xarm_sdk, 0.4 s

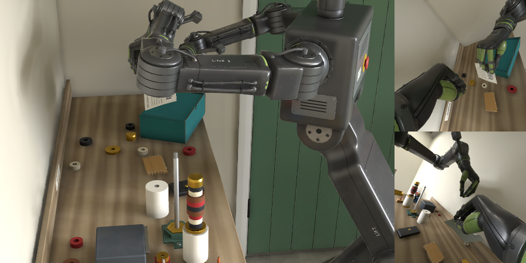R 471 -42 222, -7 76 -65, 17 65 74, 0, tips 16 39 124, 23 50 125, 4 50 125, -13 47 121, -27 49 109. L 487 62 294, 5 -2 -100, -86 51 -5, 0, tips 15 -41 124, 21 -51 126, 4 -50 125, -13 -51 121, -27 -53 109. Base. Camera -233 1525 933, 33 -83 -45, -93 -37 0
right.set_servo_cartesian([470.6, -42.2, 222.1, 131.4, -10.3, 176.6])
right.set_gripper_position(0)
right.move_thumb(15.7, 39.4, 123.6)
right.move_index(23.0, 49.6, 125.0)
right.move_middle(3.8, 50.5, 124.8)
right.move_ring(-12.6, 46.7, 121.0)
right.move_little(-27.4, 49.3, 109.3)
left.set_servo_cartesian([486.7, 61.6, 294.4, -177.0, 0.1, -120.7])
left.set_gripper_position(0)
left.move_thumb(14.7, -41.1, 124.3)
left.move_index(21.3, -51.1, 125.7)
left.move_middle(4.5, -49.8, 125.0)
left.move_ring(-12.7, -50.8, 121.4)
left.move_little(-27.4, -53.3, 109.2)
base.move(0.0, 0.0, 0.0)

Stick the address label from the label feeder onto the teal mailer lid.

right.set_servo_cartesian([492.4, -125.3, 210.1, 130.0, -9.6, 173.9])
right.move_thumb(14.9, 52.3, 118.7)
right.move_index(20.0, 38.0, 119.5)
right.move_middle(4.0, 48.2, 123.7)
right.move_ring(-11.5, 44.8, 120.5)
right.move_little(-27.3, 49.3, 109.3)
left.set_servo_cartesian([518.0, -11.5, 247.7, -176.0, 0.1, -122.5])
left.move_thumb(15.2, -45.5, 122.3)
left.move_index(20.6, -47.7, 124.3)
left.move_ring(-12.7, -50.7, 121.5)
left.move_little(-27.4, -53.4, 109.2)
base.move(0.1, -0.1, 0.0)
